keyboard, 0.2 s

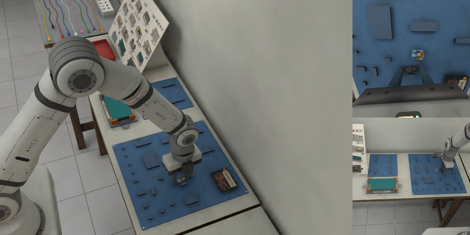R 33 953 672, 0 100 0, 88 0 47, 43. Camera 965, 1 71 70, 100 -2 0

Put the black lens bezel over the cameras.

> x14
